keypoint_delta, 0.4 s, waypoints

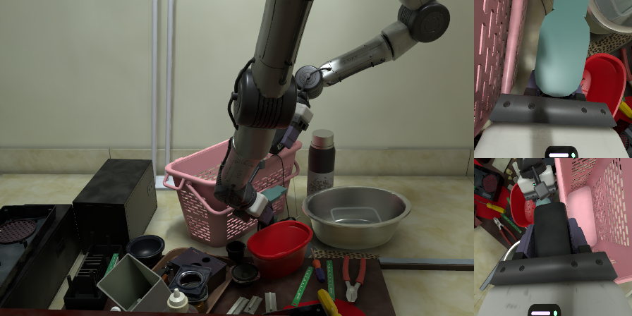R 96 496 1144, -50 73 -46, -68 0 73, 50. L 45 668 1050, 43 78 47, 74 0 -67, 33. Base. Camera 788, -1 43 90, 100 3 0

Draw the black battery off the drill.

R431492559510517521522516505 L498500500511500491489500511 B500500500
